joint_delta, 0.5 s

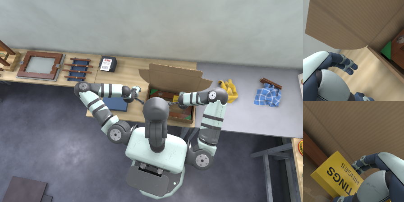R joints 117 4 44 117 45 29 11, 462 -42 154, 0 1 -100, 100 9 0, 50, tips 13 8 104, 20 70 105, 5 70 105, -8 36 47. L joints 120 62 49 142 62 39 -13, 400 256 191, 1 -1 -100, -100 -9 -1, 56, tips 13 -5 105, 20 -73 105, 5 -73 105, -8 -33 56. Torso joints 778. Base. Camera -83 -48 1397, 36 15 -92, 29 -95 -4

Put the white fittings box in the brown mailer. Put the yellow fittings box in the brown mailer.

R493479508480508492510485t501521497i499489499m500489498r500500500 L501500499500502500502501t500500500i500501500m500500500r500500500 B500500500
